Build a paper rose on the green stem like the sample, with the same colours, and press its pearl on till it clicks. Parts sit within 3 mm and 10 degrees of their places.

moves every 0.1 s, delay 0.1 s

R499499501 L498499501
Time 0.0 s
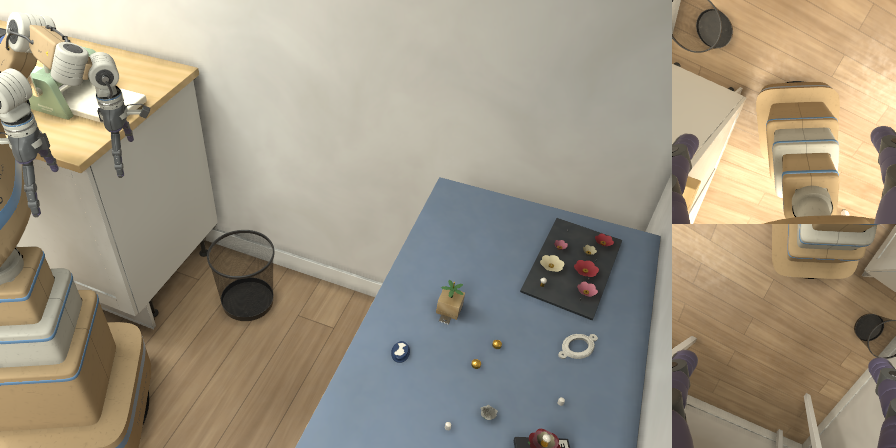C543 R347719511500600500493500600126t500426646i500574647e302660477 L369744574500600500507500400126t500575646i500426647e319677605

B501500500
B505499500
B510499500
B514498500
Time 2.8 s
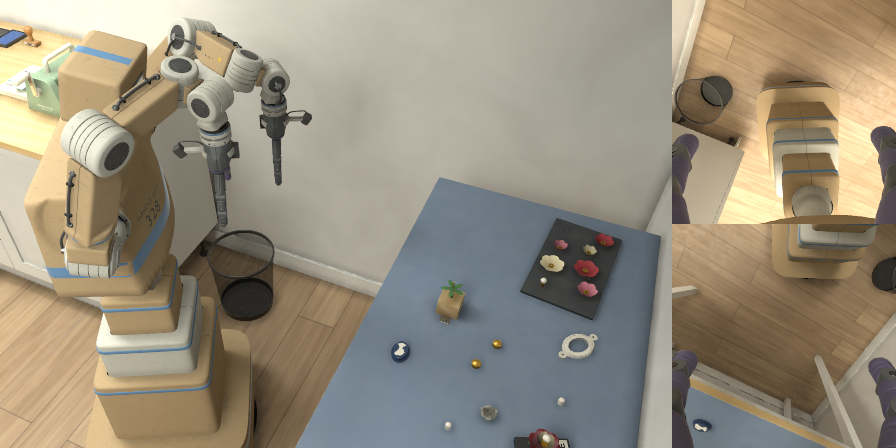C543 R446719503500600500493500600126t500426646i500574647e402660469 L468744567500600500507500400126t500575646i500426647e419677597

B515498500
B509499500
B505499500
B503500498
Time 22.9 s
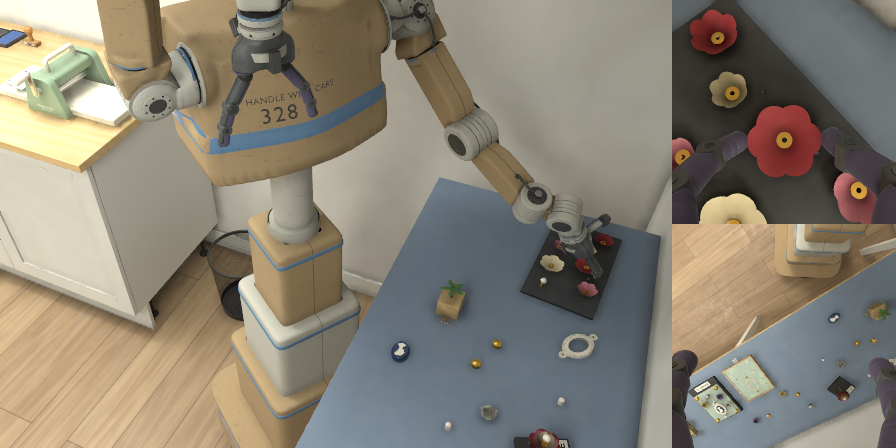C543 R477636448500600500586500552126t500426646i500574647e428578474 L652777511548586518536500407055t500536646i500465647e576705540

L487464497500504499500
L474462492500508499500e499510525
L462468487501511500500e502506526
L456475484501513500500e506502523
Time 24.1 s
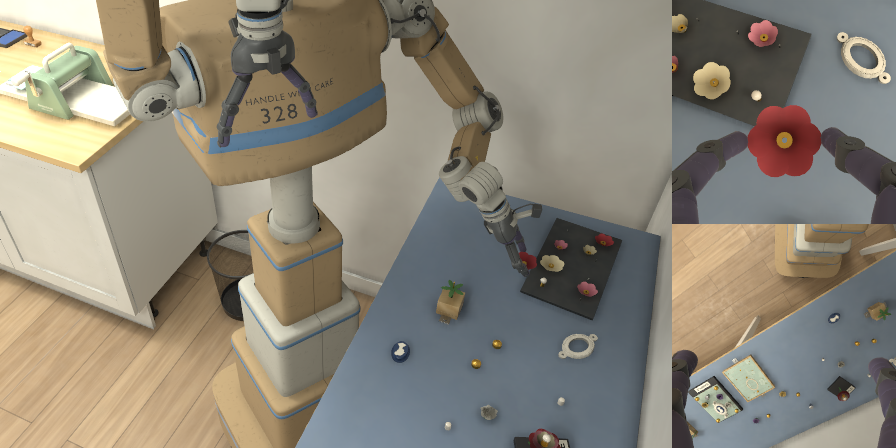C543 R477636448500600500586500552126t500426646i500574647e428578473 L600756491551585490480500402055t500536646i500465647e584704557

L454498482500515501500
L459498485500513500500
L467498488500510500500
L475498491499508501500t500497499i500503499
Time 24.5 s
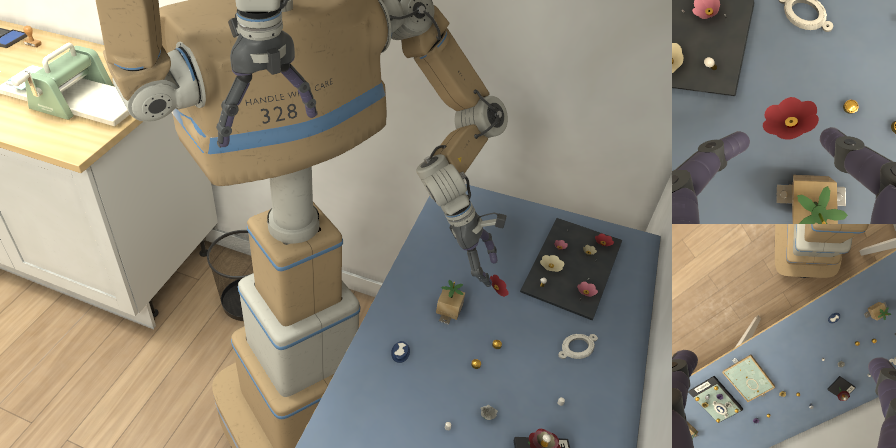C543 R477636447500600500586500552126t500426646i500574647e428578473 L583756484548585481462501407052t500535646i500466647e584703551

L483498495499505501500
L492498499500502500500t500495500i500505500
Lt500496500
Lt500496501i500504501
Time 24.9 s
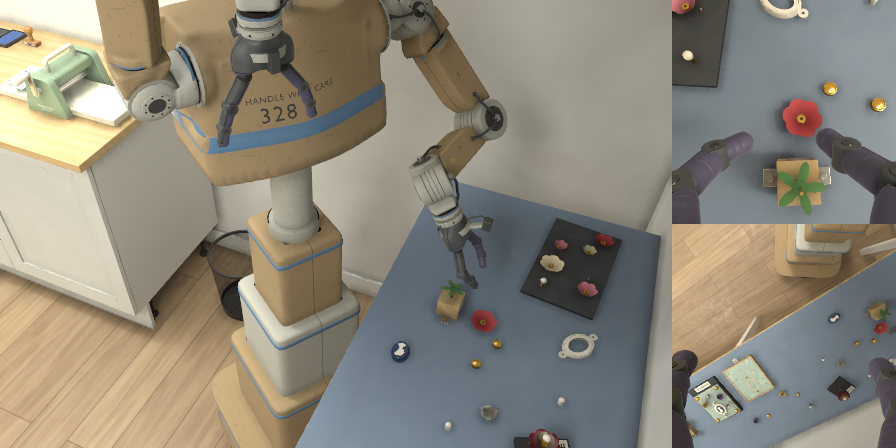C543 R477636448500600500586500552126t500426646i500574647e428578473 L579756482547586478458500409044t500531646i500470646e583703549

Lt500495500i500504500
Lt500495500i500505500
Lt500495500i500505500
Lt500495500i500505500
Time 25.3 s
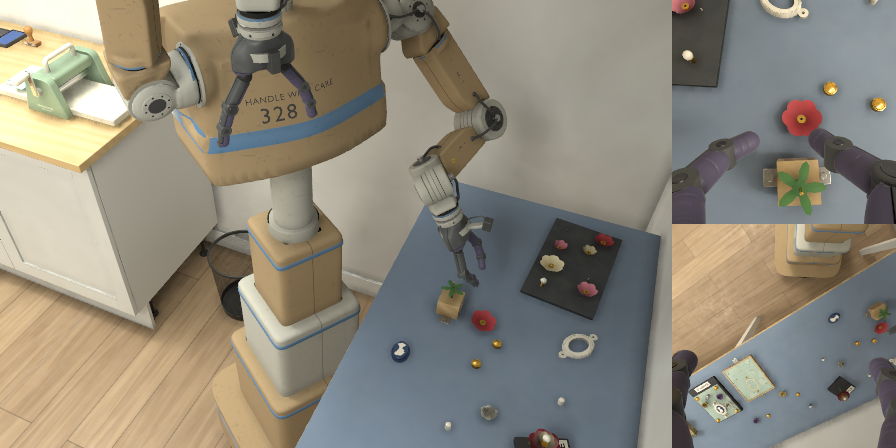C543 R477636447500600500586500552126t500426646i500574647e428578473 L579756482547586478458500409035t500526646i500475647e583703550

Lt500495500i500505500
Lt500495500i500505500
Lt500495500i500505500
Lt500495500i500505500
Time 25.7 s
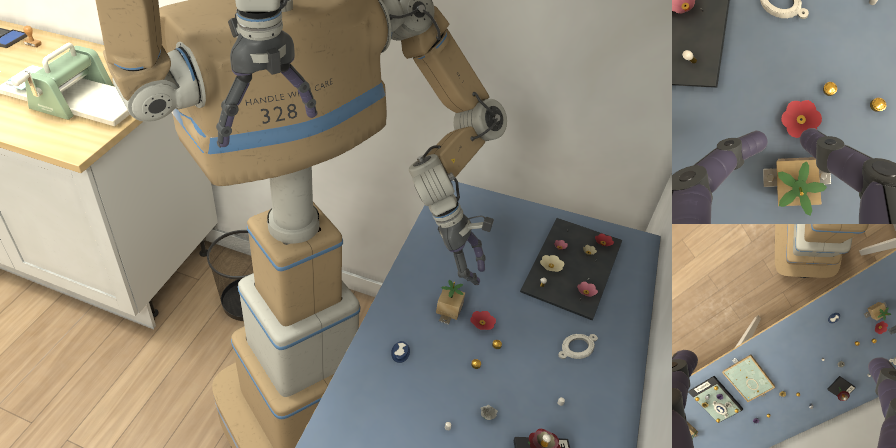C543 R477636447500600500586500552126t500426646i500574647e428578473 L579756482547586478458500409023t500520646i500480647e583703550

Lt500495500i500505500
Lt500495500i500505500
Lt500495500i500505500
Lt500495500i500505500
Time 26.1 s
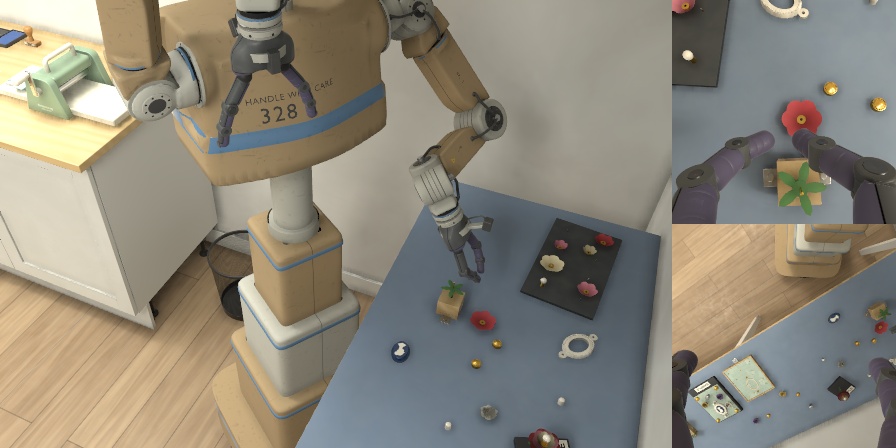C543 R477636447500600500586500552126t500426646i500574647e428578473 L579756482547586478458500409011t500514646i500486647e583703550

Lt500495500i500505500
Lt500495500i500505500
L500501499t500513500i500489500
L502505494501501502500t500524500i500476500
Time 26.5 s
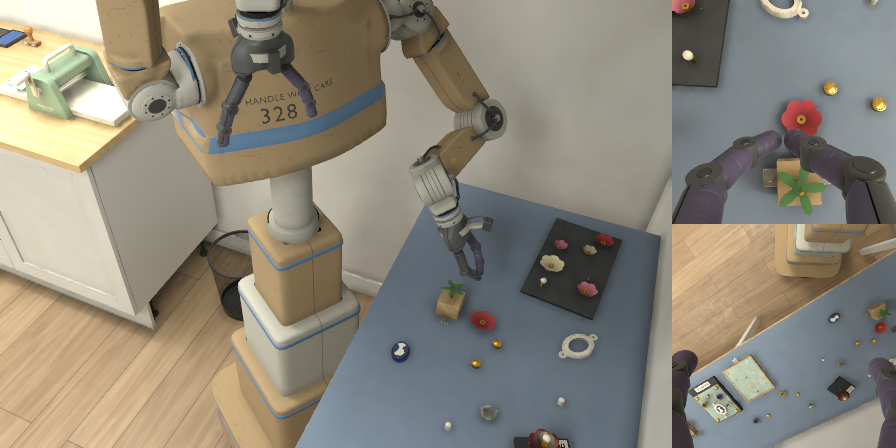C543 R477636448500600500586500552126t500426646i500574647e428578473 L579756482547586478458500409003t500510646i500490647e582704550

L504512489501501504500t500530500i500468500
L508520485502501504500t500523500
L509525485502501504500
L508529488502501504500
